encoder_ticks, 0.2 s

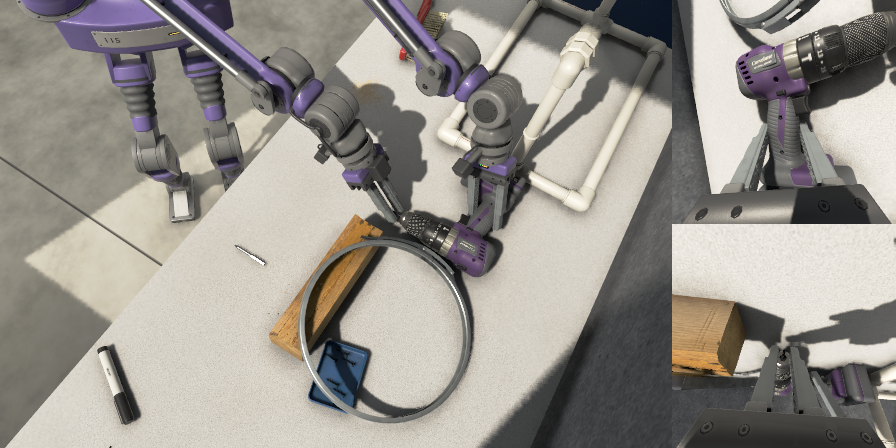R joints -43 68 105 -4 48 -3, 575 422 34, 42 43 -80, -72 70 0, 16. L joints 36 59 110 20 62 87, 622 589 31, 44 4 -90, -71 -60 -37, 41. Torso joints 287. Camera 1011 191 927, -43 12 -89, 21 98 3
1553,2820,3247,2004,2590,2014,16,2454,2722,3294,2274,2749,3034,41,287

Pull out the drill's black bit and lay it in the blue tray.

1547,2815,3251,1959,2592,2017,48,2452,2719,3309,2269,2745,3048,31,287
